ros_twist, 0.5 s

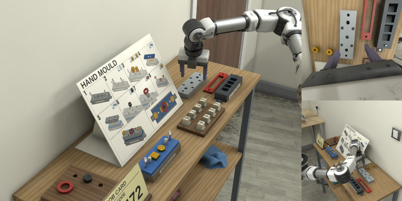R 715 -46 88, 10 -26 -96, -93 -37 0, 76. Camera 8 1189 894, 50 -67 -55, -81 -59 -1

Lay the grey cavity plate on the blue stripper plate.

twist: {linear: {x: 0.050, y: -0.066, z: -0.061}, angular: {x: 0.01, y: 0.00, z: -0.52}}
gripper: {position: 0.076}
